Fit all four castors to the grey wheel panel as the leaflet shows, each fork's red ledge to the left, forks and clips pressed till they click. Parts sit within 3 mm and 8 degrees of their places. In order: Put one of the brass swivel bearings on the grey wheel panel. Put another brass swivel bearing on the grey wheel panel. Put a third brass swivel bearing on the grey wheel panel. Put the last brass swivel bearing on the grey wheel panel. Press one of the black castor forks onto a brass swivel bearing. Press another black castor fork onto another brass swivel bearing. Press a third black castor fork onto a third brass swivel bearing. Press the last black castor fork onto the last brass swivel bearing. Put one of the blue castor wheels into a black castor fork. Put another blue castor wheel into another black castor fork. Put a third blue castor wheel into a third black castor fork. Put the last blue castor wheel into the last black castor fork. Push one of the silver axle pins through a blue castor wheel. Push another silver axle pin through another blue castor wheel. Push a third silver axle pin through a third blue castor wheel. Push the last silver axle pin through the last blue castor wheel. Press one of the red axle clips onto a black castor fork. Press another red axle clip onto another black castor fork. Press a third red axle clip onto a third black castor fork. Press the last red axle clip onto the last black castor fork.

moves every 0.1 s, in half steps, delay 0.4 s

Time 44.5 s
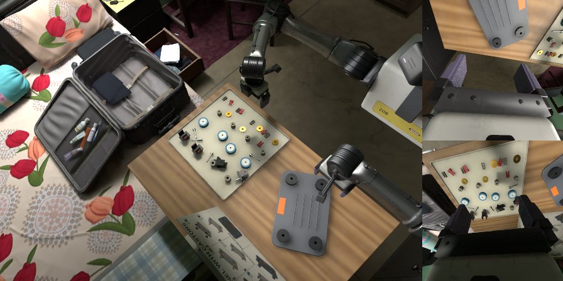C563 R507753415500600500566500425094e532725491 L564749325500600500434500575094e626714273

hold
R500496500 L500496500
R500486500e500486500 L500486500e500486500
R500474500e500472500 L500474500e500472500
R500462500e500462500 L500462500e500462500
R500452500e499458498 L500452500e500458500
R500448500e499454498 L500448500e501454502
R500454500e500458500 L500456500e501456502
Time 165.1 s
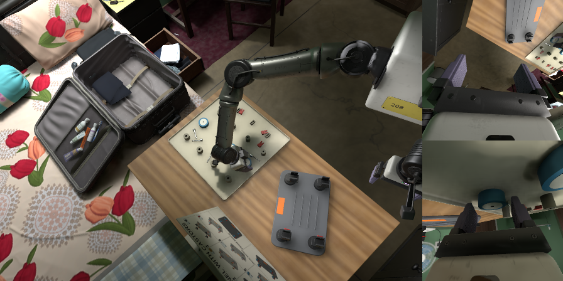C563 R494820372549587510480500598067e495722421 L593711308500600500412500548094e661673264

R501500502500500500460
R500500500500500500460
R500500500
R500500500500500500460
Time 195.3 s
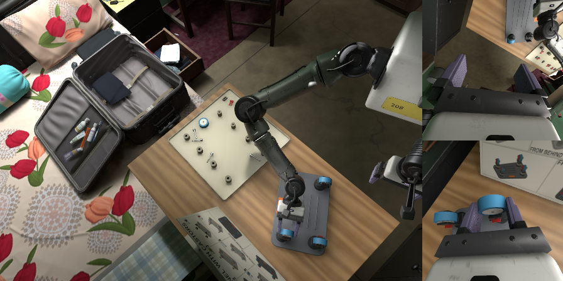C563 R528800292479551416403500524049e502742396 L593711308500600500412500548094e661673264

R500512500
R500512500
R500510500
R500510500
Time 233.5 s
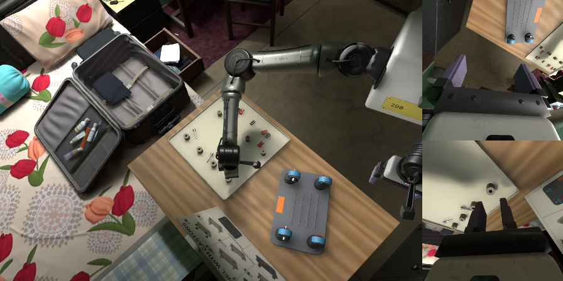C563 R477793355496600500501500400030e496717429 L593711308500600500412500548094e661673264

R432500604502558504500
R432502604502556504500
R433508602501554502500
R433518602503552501500
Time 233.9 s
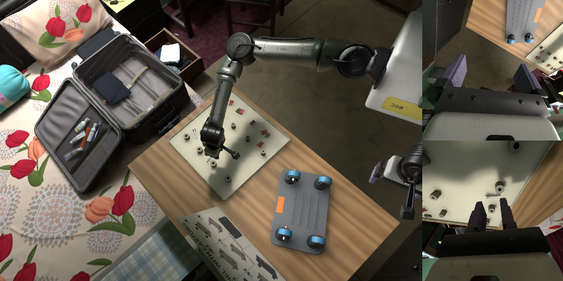C563 R461793378495600503456500410030e498710440 L593711308500600500412500548094e661673264

R435532598503546501500
R440550593503542501500
R451564576503536501500
R467574550501528502500
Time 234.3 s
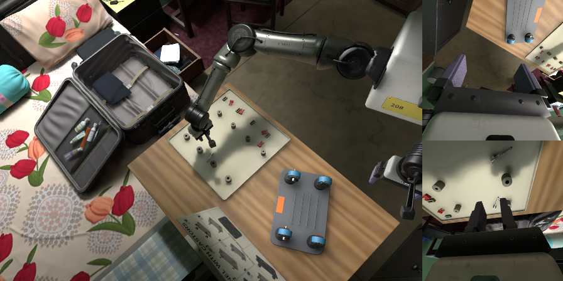C563 R446794400495600506422500437030e500706445 L593711308500600500412500548094e661673264

R482570527501520502500
R494552510503512501500
R498530501501506502500
R499512498500502500500
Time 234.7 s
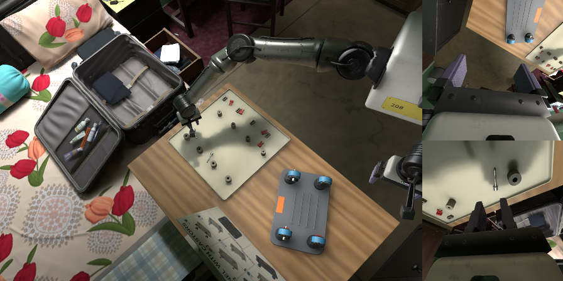C563 R433803420498600508406501466030e499714440 L593711309500600500412500548094e661673264

hold
hold
hold
hold
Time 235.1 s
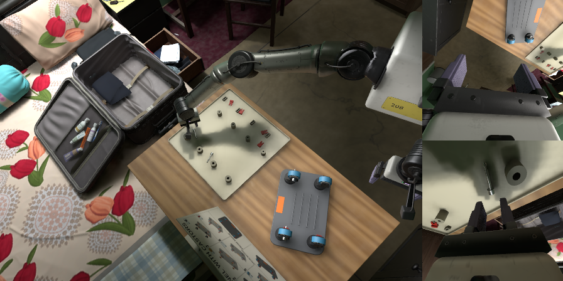C563 R430815424498600509403500477030e499725433 L593711308500600500412500548094e661673264

R500504500e499494494
R499508498500498500500e497502490
R499516498500494500500
R502524499500494500500
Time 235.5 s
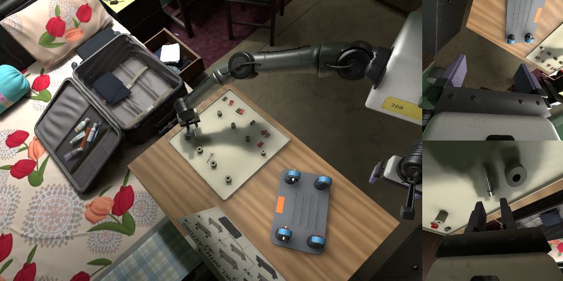C563 R430815424498600509403500477030e499726433 L593711308500600500412500548094e661673264

R499528498500496500500
R499528498500496500500
R500520500
R501512502
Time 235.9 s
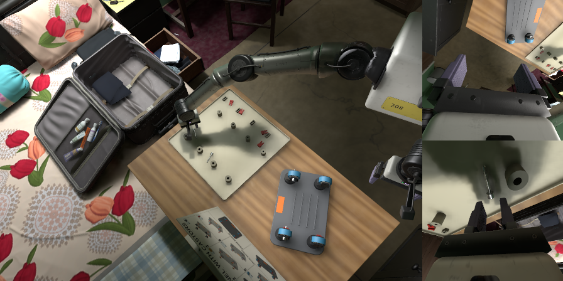C563 R430818424498600509403500474030e499727431 L593711308500600500412500548094e661673264

hold
hold
R499500498501500502471
hold
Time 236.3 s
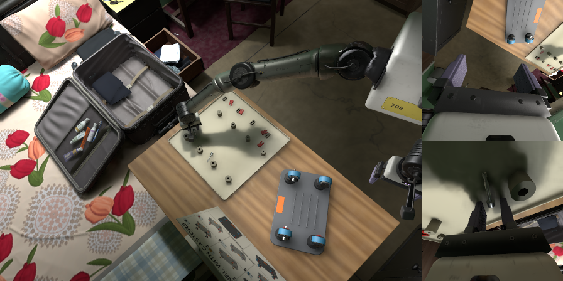C563 R430823423498600509404500472030e500733427 L593711308500600500412500548094e661673264

R498500501500500500500
hold
R500500500
hold
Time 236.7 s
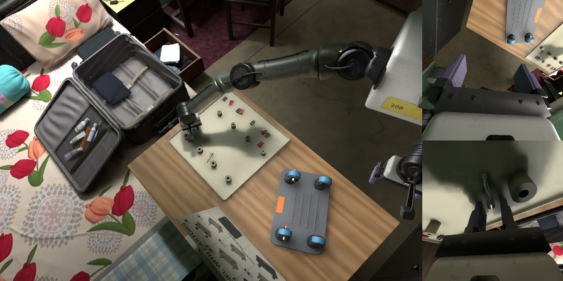C563 R430823423497600509404500472030e500733427 L593711308500600500412500548094e661673264

hold
hold
hold
hold
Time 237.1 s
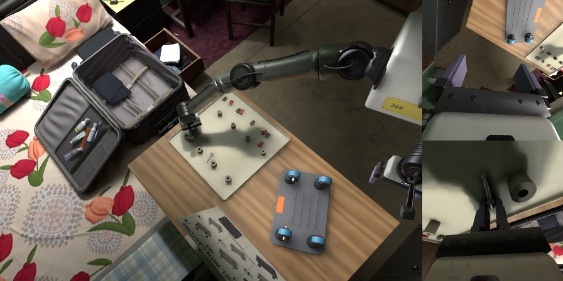C563 R430823423497600509404500472014e500733426 L593711308500600500412500548094e661673264

R500486500
R502468499500498500500
R504440495500490500500
R512420489499482498500
R534410474497474499500
R557414458497468499500
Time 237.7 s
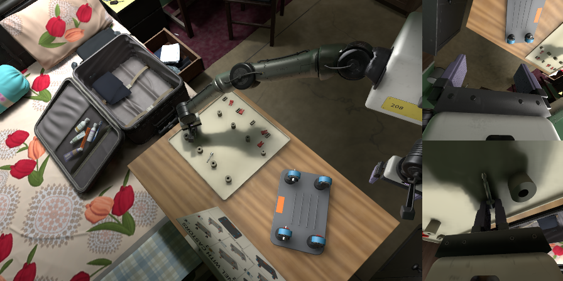C563 R430822423497600509404500472013e500732427 L593711308500600500412500548094e661673264

R578430442499460498500
R592450429498454496500
R600470422498452496500
R602484423498448496500
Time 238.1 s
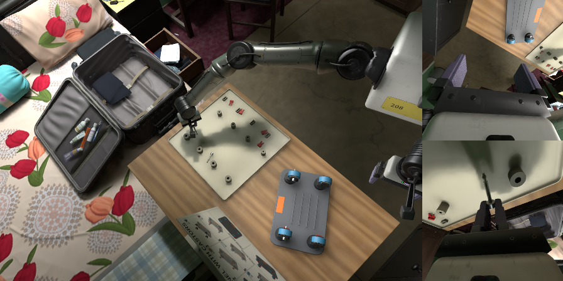C563 R434806420496600508408500460013e499714440 L593711308500600500412500548094e661673264

R604494422498444496500
R603498421498442496500
R602500419498440496500
R603502421498440496500
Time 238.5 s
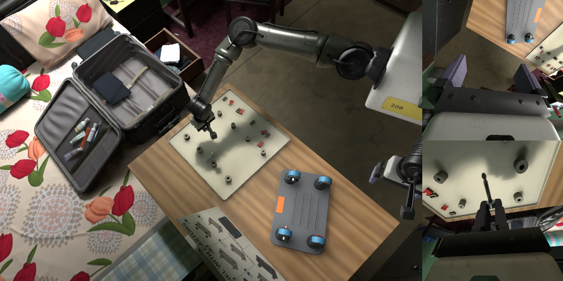C563 R455794404494600506429500430013e502699450 L593711308500600500412500548094e661673264

R603500421500438496500
R602500423501436497500
R601500421499436498500
R601502421498438496500
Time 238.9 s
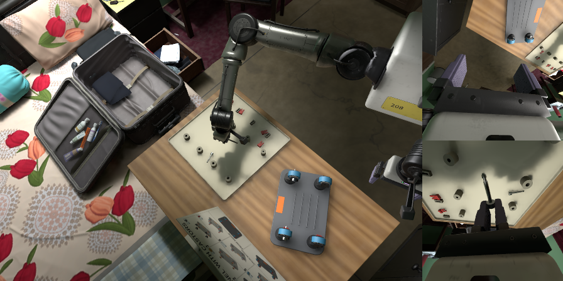C563 R475794390494600503460500408013e502699450 L593711308500600500412500548094e661673264

R602502423500438496500e485556445
R602500423501438497500
R601498421502440499500
R603500425501442497500
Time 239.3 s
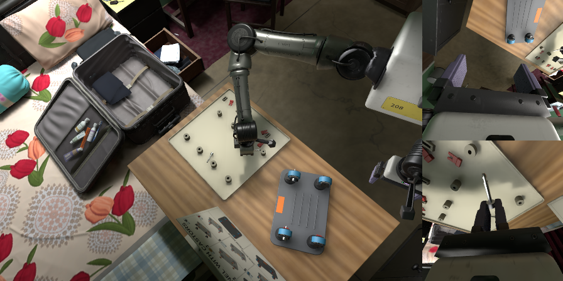C563 R500794371495600499513500401013e499710442 L593711308500600500412500548094e661673264

R604502422501444497500
R602502423501446497500e506566394
R602504423502448499500e512560386
R601508424502452499500
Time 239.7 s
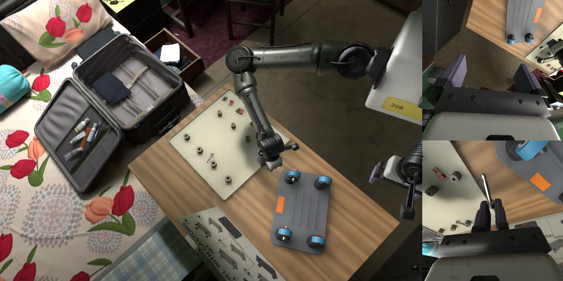C563 R519794356497600499551500414013e497721431 L593711308500600500412500548094e661673264

R601516426501456497500
R598526428501460497500
R581542439500468500500
R561552453500474500500
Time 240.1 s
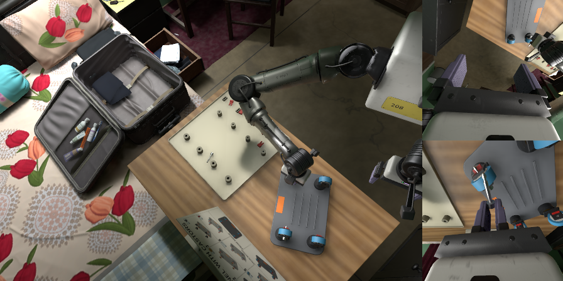C563 R542794340499600499582500442013e499735408 L593711308500600500412500548094e661673264

R535550476500484500500
R512538494500492500500
R500520500
hold
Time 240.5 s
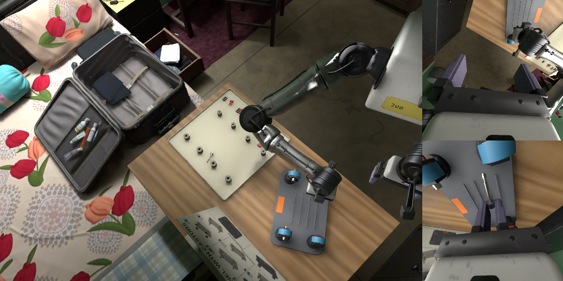C563 R564802323500600500596500471013e510750382 L593711308500600500412500548094e661673264

hold
hold
hold
R500500500
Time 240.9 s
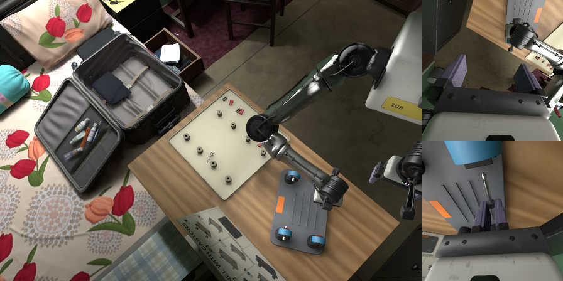C563 R567808322500600500597500477013e512752381 L593711309500600500412500548094e661673264

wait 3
R499500507
R501502515500502500500e493494508
R505502527
R507500535
R511500539
R510500537
